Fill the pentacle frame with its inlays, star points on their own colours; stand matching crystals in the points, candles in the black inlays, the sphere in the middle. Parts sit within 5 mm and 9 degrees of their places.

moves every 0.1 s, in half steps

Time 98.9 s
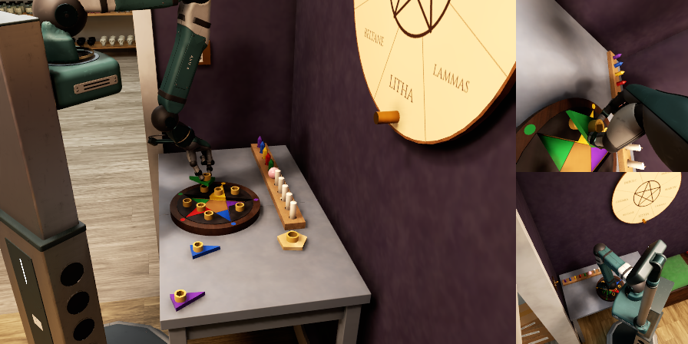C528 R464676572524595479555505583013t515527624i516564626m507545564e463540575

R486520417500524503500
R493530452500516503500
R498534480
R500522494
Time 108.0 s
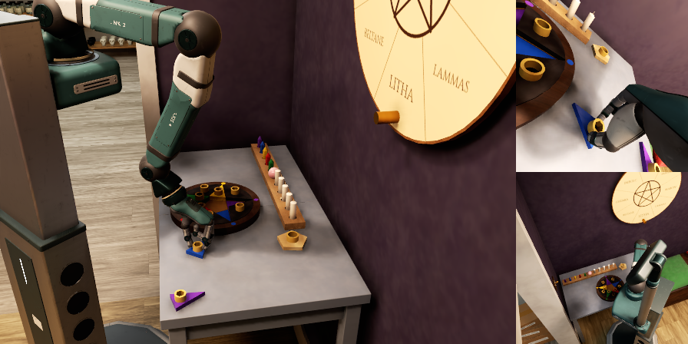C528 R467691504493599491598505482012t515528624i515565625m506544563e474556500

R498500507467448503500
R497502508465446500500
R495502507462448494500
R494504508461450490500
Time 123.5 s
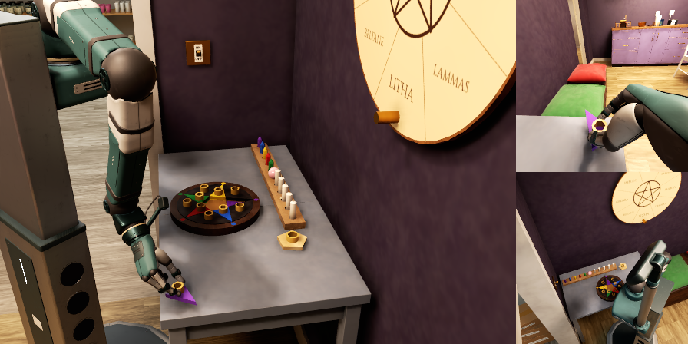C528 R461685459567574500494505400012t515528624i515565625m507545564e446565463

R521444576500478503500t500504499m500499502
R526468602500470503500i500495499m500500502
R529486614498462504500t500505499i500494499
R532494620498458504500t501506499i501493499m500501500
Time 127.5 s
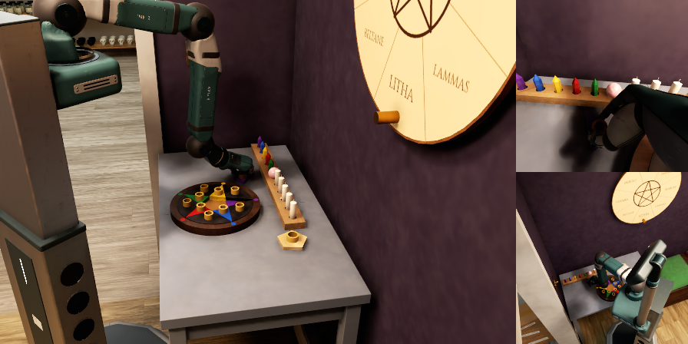C528 R492691605505580560600500492012t515528624i515565626m507545564e463563574

Rm499499503
Ri501496499
hold
Rt500503499i500497499m500500501
Rt500501500i500499500m501500500
R500498500t500499500i500501500m500500499
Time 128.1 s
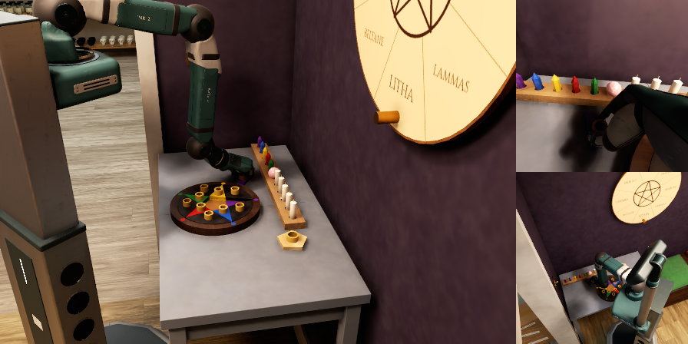C528 R492691604505580560600500491012t515528624i515565625m506544567e463564574

Rt500497500i500503500
Rt500495500i500505500
Rt500493500i500507500m500499503
Rt500495500m500500505
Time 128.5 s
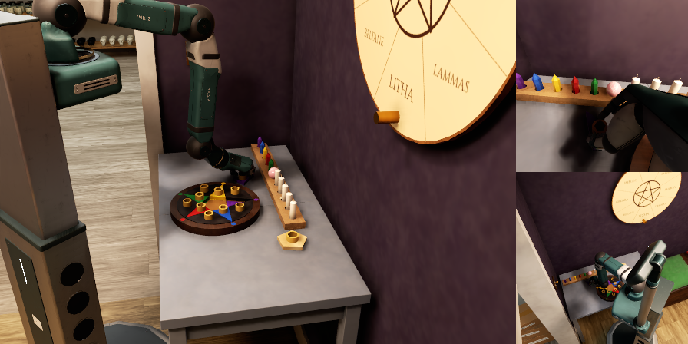C528 R492691604505580560600500491019t515523624i515571626m506543566e463563574

Rm500500506
Rm500500505
R500498500
R500486500496496498500
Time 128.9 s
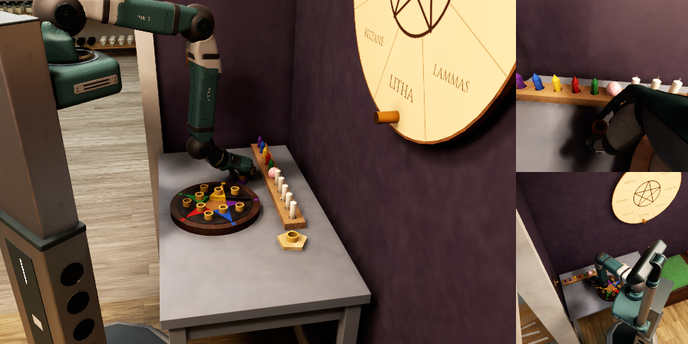C528 R492691604505580560600500491023t515521624i515574626m506543573e463563574

R501474501487490498500m500501501
R501472504472476496500
R501476507458462493500
R501482510452454492500
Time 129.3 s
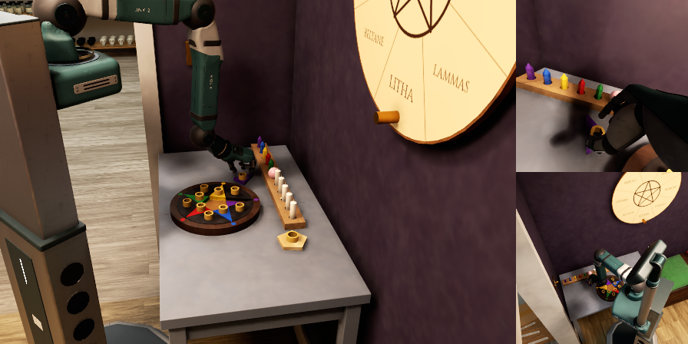C528 R492687604501588548600497505024t515520624i515574626m506544574e464554575

R501484510454452494500
R500484508456450494500
R500486506459452494500
R500492503466458496500
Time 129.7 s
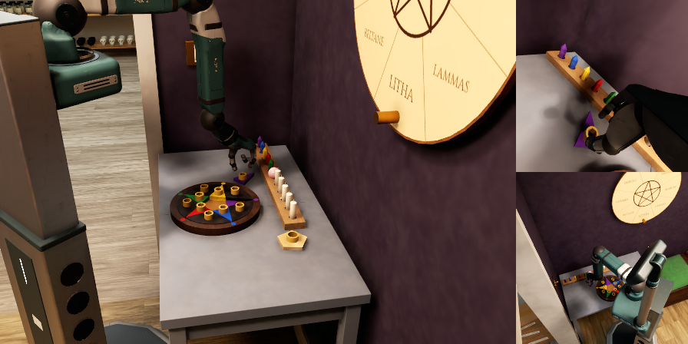C528 R492684605495599511589500545024t515520624i515574626m506544574e463544577

R501500501475468499500
R500504500486482499500
R500500500
hold
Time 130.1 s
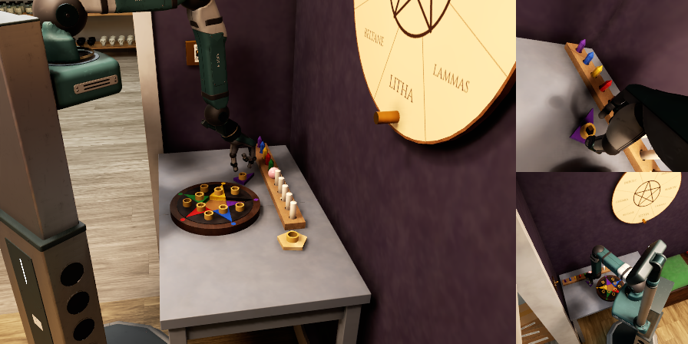C528 R493684604495600498581505558024t515520624i515574626m506544574e462543577

hold
R500518500
R499536501
R499536501
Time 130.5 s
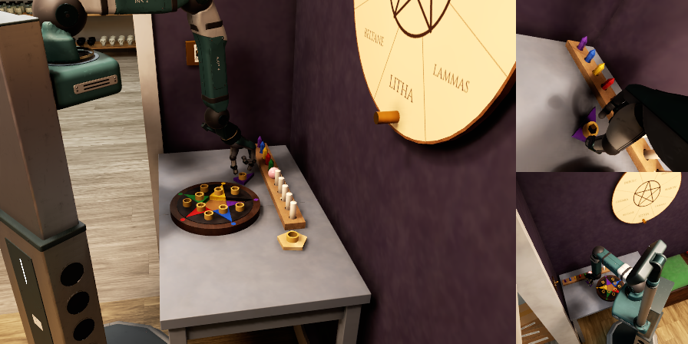C528 R492687604495600498582505558024t515520624i515574626m506544574e462547578

R500526500t500505500i500495500
R499516499
R499508499t500505500i500495500
Rt500504500i500494500
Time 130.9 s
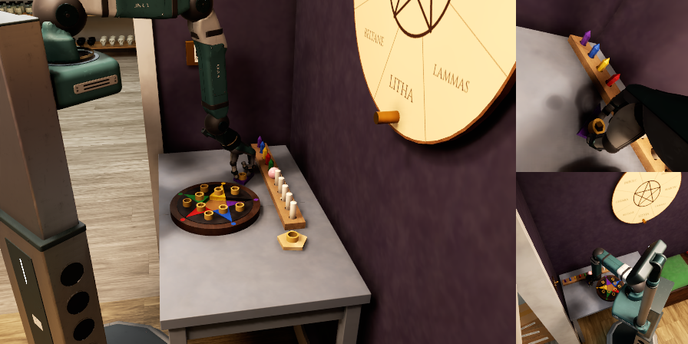C528 R492691604495600498582505558018t515524624i515570626m506544574e462550578

Rt500504500
Rt500504500i500494500
Rt500500499i500498500
Rt500504499i500494498
Rt500508498i501491497m500500497
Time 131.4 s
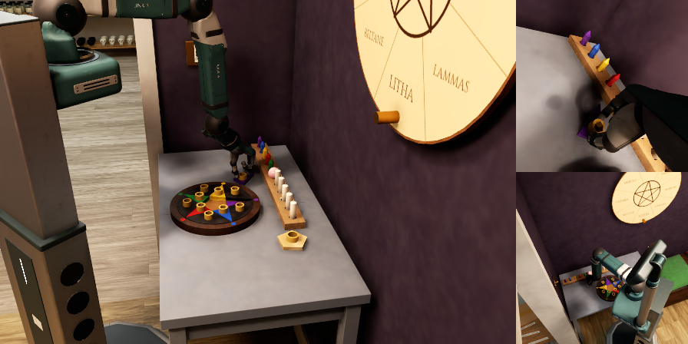C528 R492691604495600498582505558013t515527624i515565625m506544574e462550578

R500500500501502501500
R501500499507514505500m500500497
R503500497515528511500t501507499i501494499m500500497
R503500494524540511500t501505499i501497499m500500497
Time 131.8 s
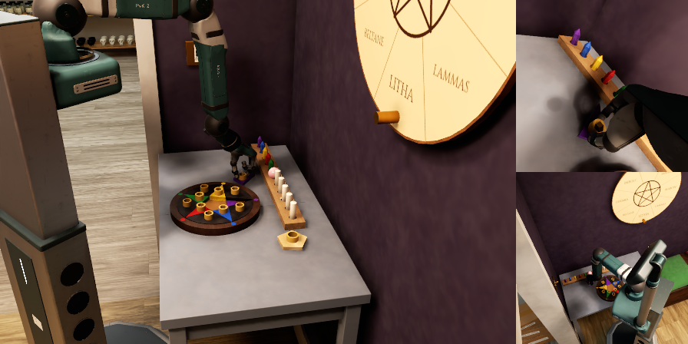C528 R492691604491599507589505546012t515527624i515565625m506544570e463551577

R502500493529548511500t501504499m500500497
R500500492532550511500
R500502492535548508500i500496499
R499502493532540506500
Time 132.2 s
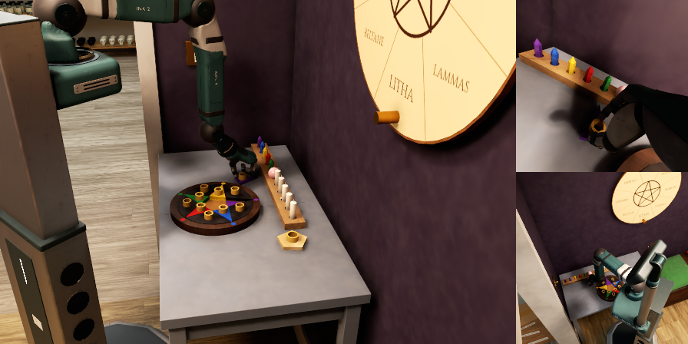C528 R492691604491593534599505513013t515527624i516565625m506544567e464554575

R499500493527530502500
R499486496514516501500
R500470497
R501460499
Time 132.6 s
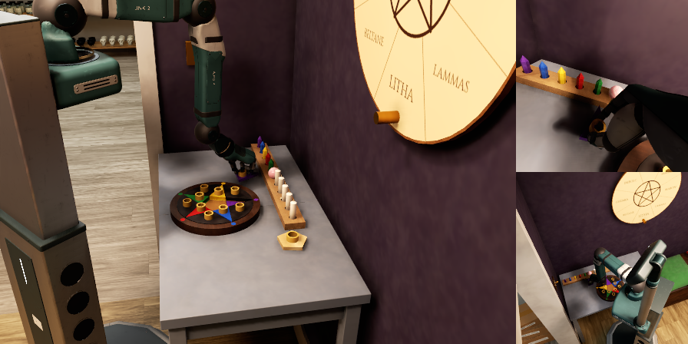C528 R492687603494590544600505503013t515527624i515565625m506544567e464553575

R499458493
R493456466494500500500
R487458433492502500500
R483472407489504500500t501504499
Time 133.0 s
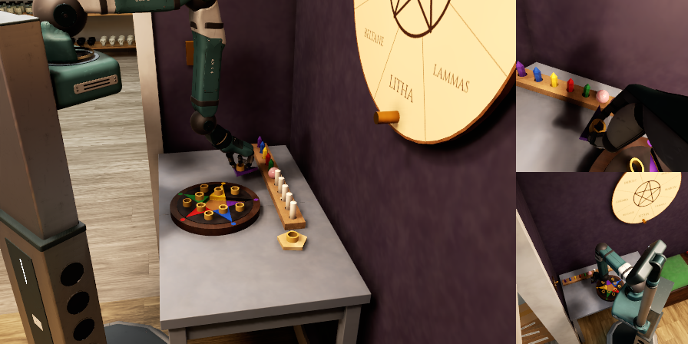C528 R491678593495592540600505501013t515527624i515565625m506544567e466543571

R478490390486504499500t501505499i501494499
R476500386484506501500t501506499m500500499
R478502387484508501500t501507499i501493499m500500498
R481506400487510501500i501492498m500500497
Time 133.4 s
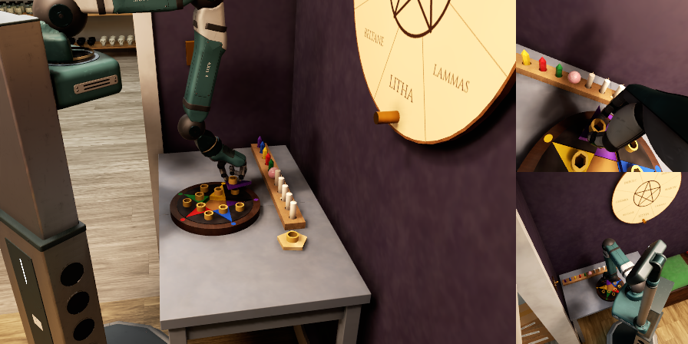C528 R486678569497596529600505496012t516528624i516565626m507544566e472540558

R485514419490510501500
R492524453t500507498m500501498
R497530481t500508498m500501498
R502520496499500501500t500507499i500494499
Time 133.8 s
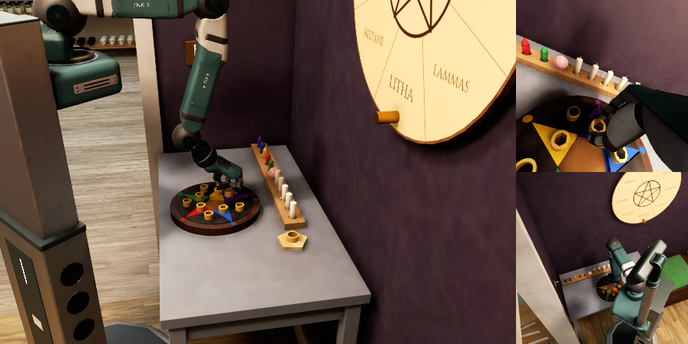C528 R484683560497596526600505492012t515528624i516565625m507545563e475545551

Rt500504499i500497499m500500501
Rm500499503
hold
R500502500t500503499m500499503
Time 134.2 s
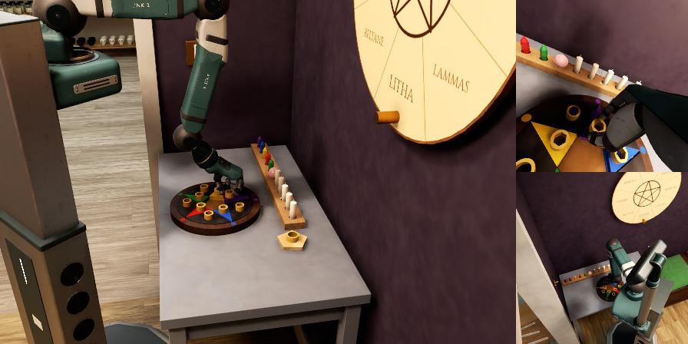C528 R484683560497596526600505492012t515528624i515566625m507544566e475546550

R499506501500498494500
R499512501500498492500
R499514501
R500514500500500497500
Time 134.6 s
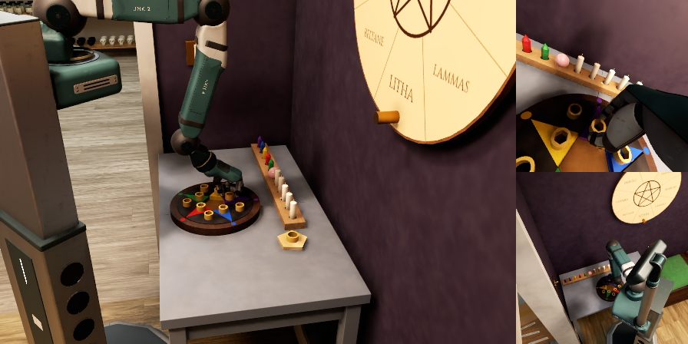C528 R484686561500596526600502493012t515527624i515566625m507543567e475549551

R499516499
R501514499
R507506502
R511502503
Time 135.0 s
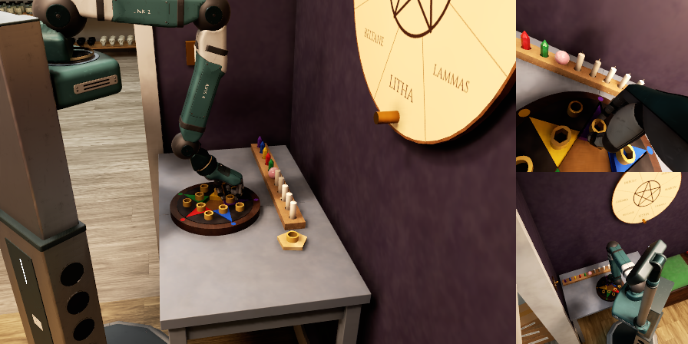C528 R485688561501596527600501493013t515527624i515565625m507543567e475552551

R514500503
R513500502
R510500502
hold
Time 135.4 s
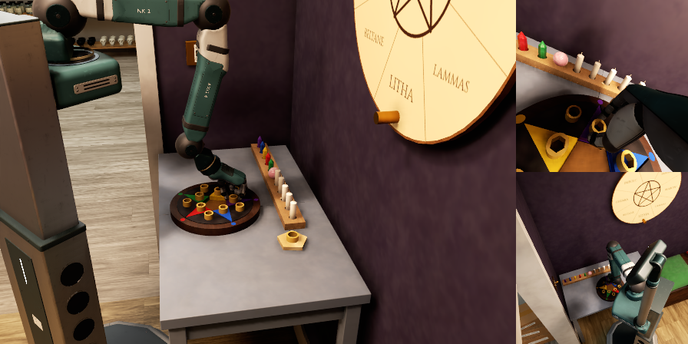C528 R487688561501596526600501493013t515527624i515565625m507543567e475552550

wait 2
Rt500502500i500498500
Rt500499500i500499500
R500498500t500498500i500502500
Rt500497500i500503500
hold
Ri500503500m500500502
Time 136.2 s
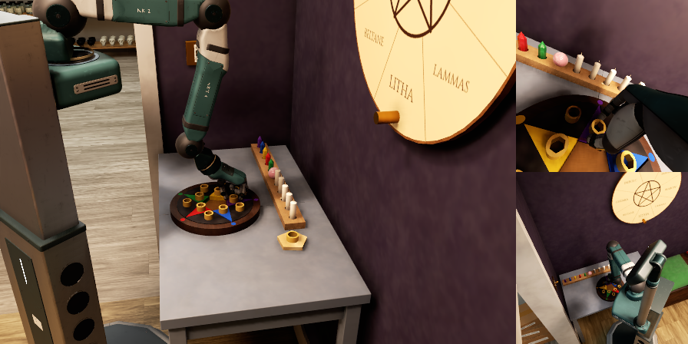C528 R487688561501596526600501493017t515524624i515568625m507544567e475551550

Rm500499503
Rt500499500i500502500m500500505
R500498500m500500505
R500482497m500500502
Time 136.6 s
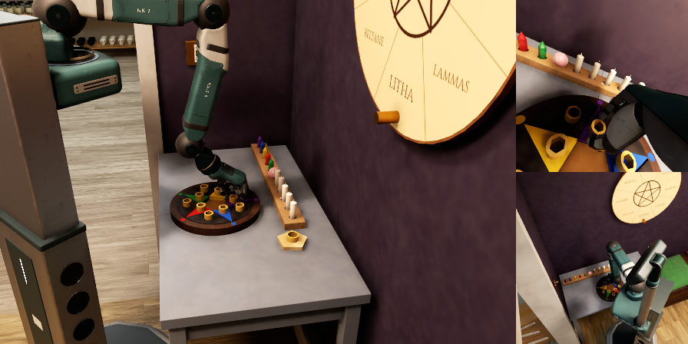C528 R487687561501596526600501493019t515523624i515571625m507543573e475551550

R506464492t500494500i500506500m500500502
R527460473496504501500
R550466451491506502500
R568480432489508502500
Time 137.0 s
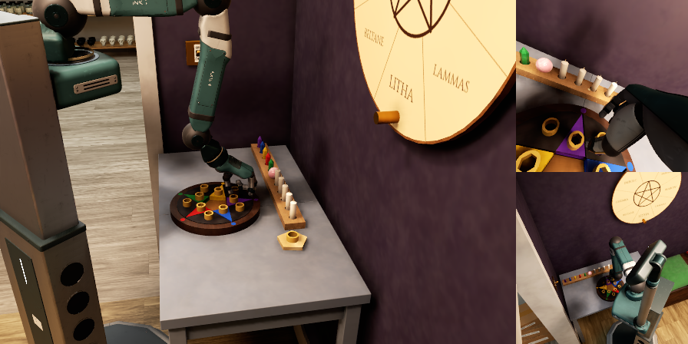C528 R495680553501598522599502490027t515518624i515576625m507543574e476542545

R577492421489508502500
R578498417487506504500
R580498415486504502500
R580498415487502504500
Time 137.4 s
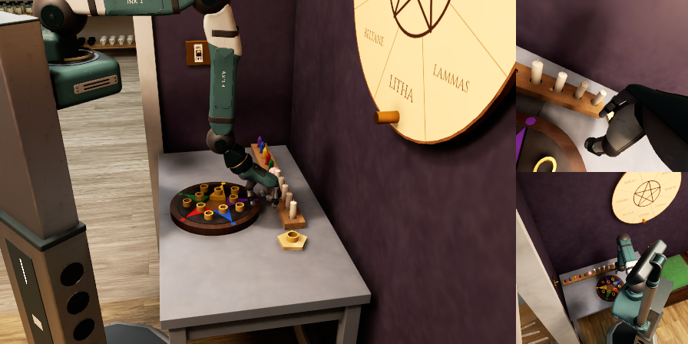C528 R512679536499599513599503485027t515517624i515576625m507543574e478539531

R581500414487500504500
R578502417488500505500
R570504422490502504500
R548516445
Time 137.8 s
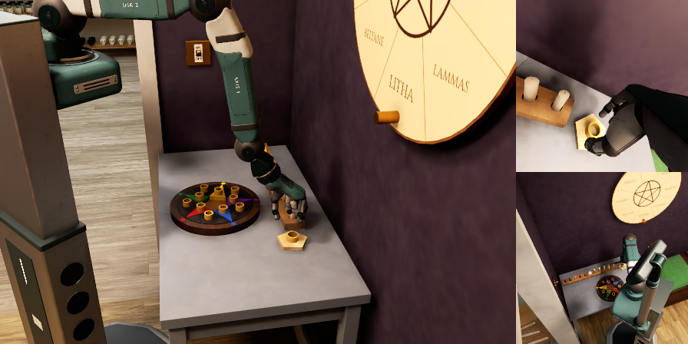C528 R528680519496600505599505484027t515517624i515576625m507543574e478541520

R524528470496500501500
R509522486
hold
hold
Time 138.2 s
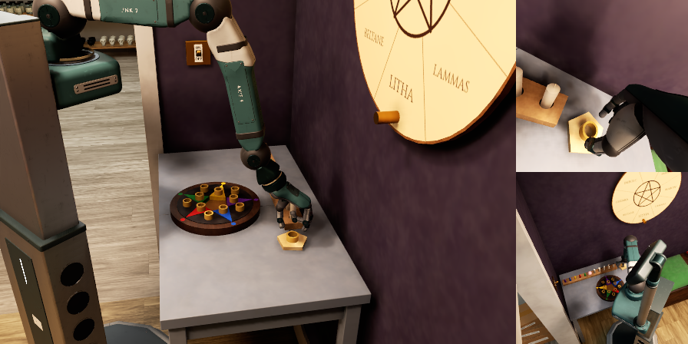C528 R530684517495600504599506484027t515517624i515576625m507543574e478546518

hold
R500518500
R500534500
R500534500
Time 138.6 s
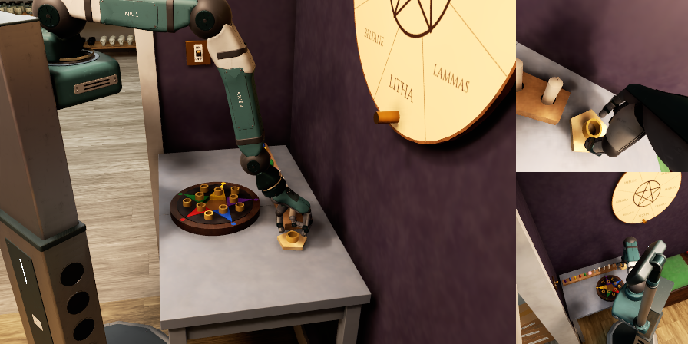C528 R530688517495600504599505484027t515517624i515576625m507543574e478549518

R500524500t500505500i500495500
R499514501
R499506501t500505500i500495500
R500502500t500504500i500495500
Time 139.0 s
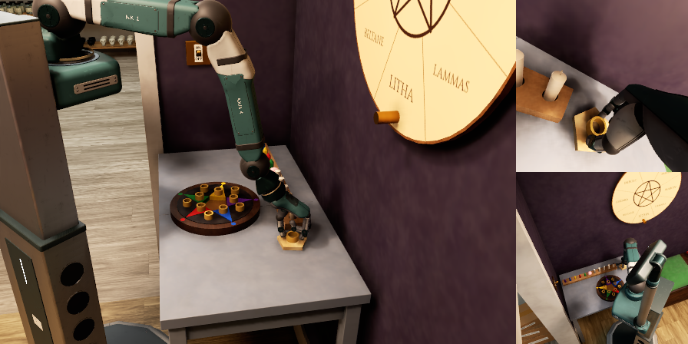C528 R530691517495600504599505484020t515522624i515571625m507543574e478553518

Rt500503500i500495500
Rt500500501i500495500
Rt500501500i500498500
Rt501506499i501495499m500500498
Rt501509498i501493498m500500497
Rt501508498m500500497
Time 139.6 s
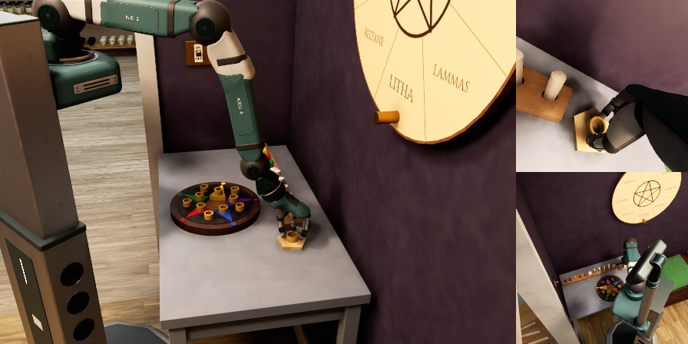C528 R530691517495600504599505484017t515523624i516569626m507543573e478553518

Rt501509498i501491498m500500497
R500490500m500500497
R500474500m500500497
R488452508500498500500
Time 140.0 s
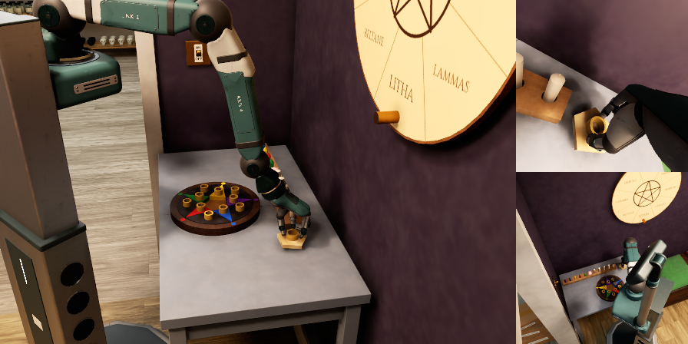C528 R530689517495600504599505484017t515524624i516568625m507543569e478551518

R469432523499494499500m500500497
R444436543497488500500
R421458562497482503500m500500497
R405480574496478501500
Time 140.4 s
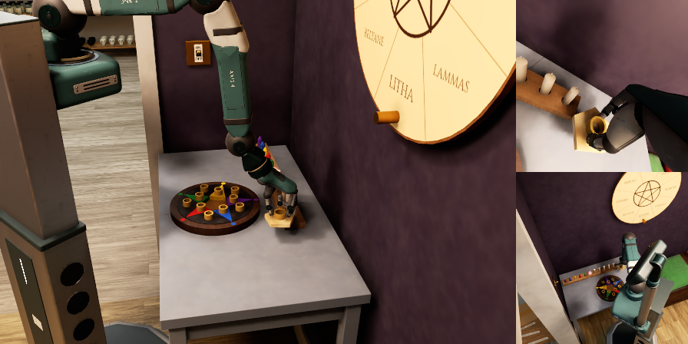C528 R518677525495600502600505493017t515524624i516568625m507543565e477536523

R399492579496476501500
R396500579496474501500m500501498
R396502579497472500500
R398502581497470500500
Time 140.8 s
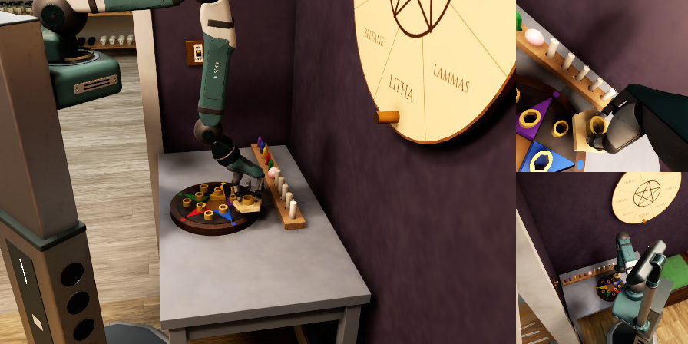C528 R496676541496600498599504512017t516524624i516568625m507544563e477534535

R396500582497468503500
R408506574499470501500
R425516561500474500500
R449526542500482500500
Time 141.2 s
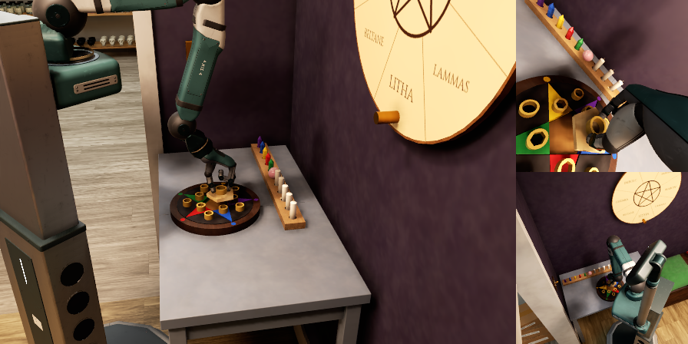C528 R477677555497600495594505533017t516524624i516568625m507544563e474538551

R474534522
R493528510501498501500
R498514504
hold
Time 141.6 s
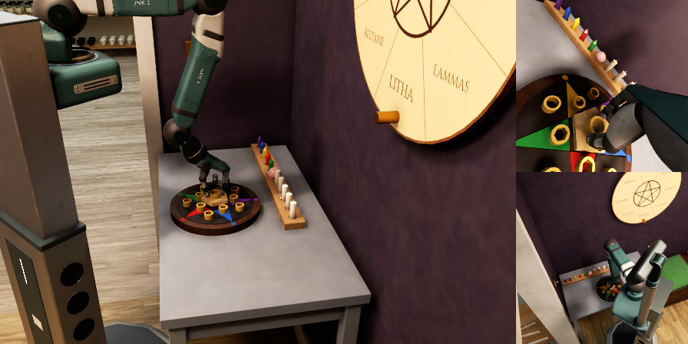C528 R474683558496600495593505537017t516524624i516568625m507544563e474544555

hold
hold
R500506500499496499500
R499512501496492496500
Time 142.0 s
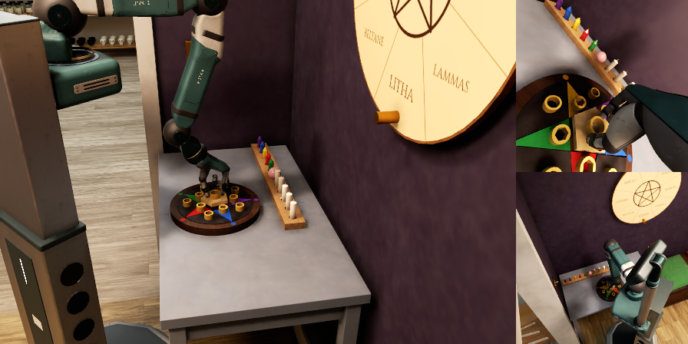C528 R474683558497600494593505538017t516524624i516568625m507544563e474545555

R499516501
R500518500
R501518499
R501514499
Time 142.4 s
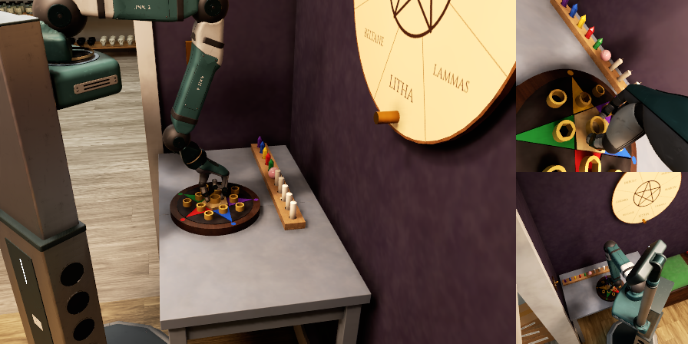C528 R474687558499600493592504540017t516524624i516568625m507544563e474549555

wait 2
Rt499506499i500494499m500501500
R500500500t500502500i500498500m500501500
Rt500499500i500501500m500499500
Rt500497500i500503500m500499500
Rt500496500i500504500
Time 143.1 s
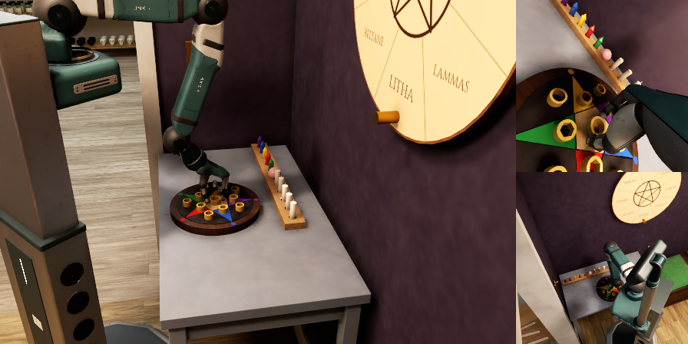C528 R474688558499600493592504540019t515523624i515570625m507544563e474550555

hold
Rt500499500
hold
R500496500t500505500i500497500m499500512
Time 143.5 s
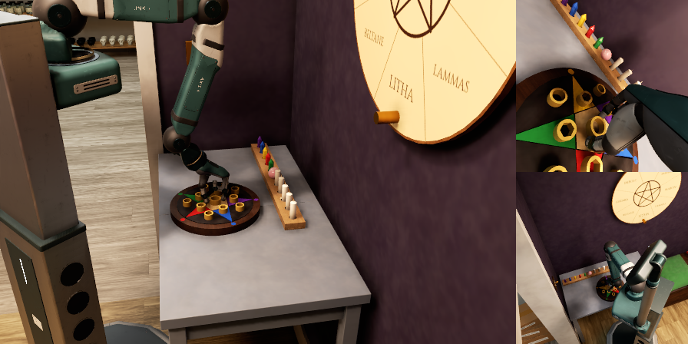C528 R474688558499600493592504540023t515520624i515572625m507544563e474550555

R501478501i500496499m499500511
R504454507500498500500t501508499i501492499m500500505
R519434529500494500500t501508498i501492498m500500497
R533428557500488500500t500506499m500500497
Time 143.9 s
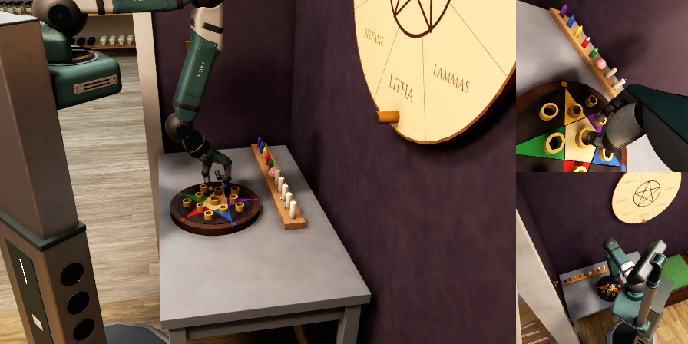C528 R476677562499600493590504543009t516529623i516564624m506543570e473540557

R548450584501484501500t499497501i499503501m500500502
R558476601501482501500m500499504
R562492609500482500500
R563496610500484500500m500500502
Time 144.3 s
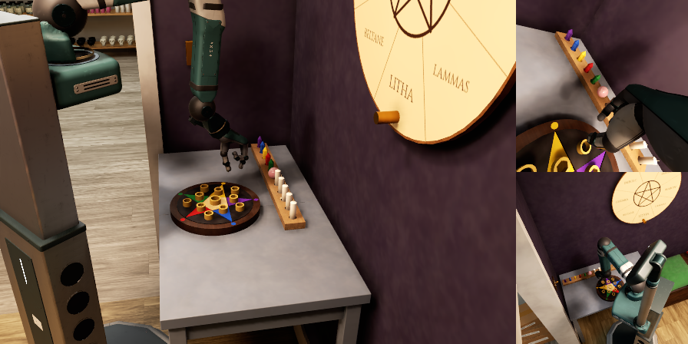C528 R489672584499600493584504554015t515526624i515568625m506542573e467530566

R563498610503486500500m500501501
R561500610503488500500m500501501
R561500610503490500500
R562498611503490500500
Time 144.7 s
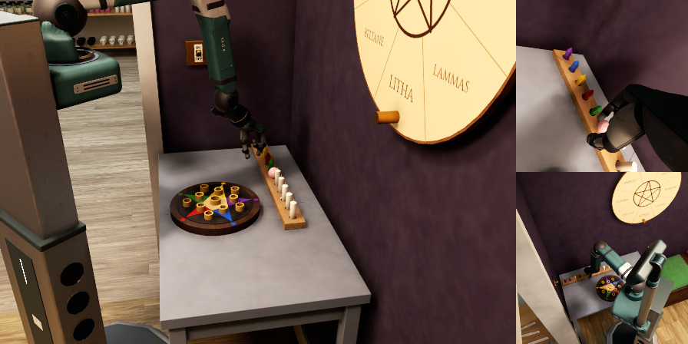C528 R503672608499600494579504561016t515525624i515568625m506543574e462533574

R562500609501490499500
R557504600501492499500
R538518571
R521530538501498499500
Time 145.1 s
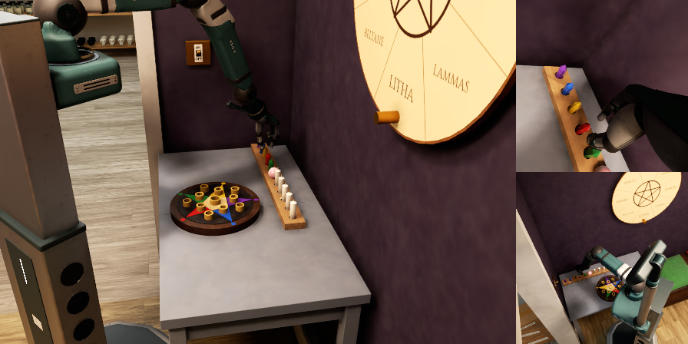C528 R513674626499600495576504565016t515525624i515568625m506543574e460543580

R508524514
hold
hold
R499500501500500500500
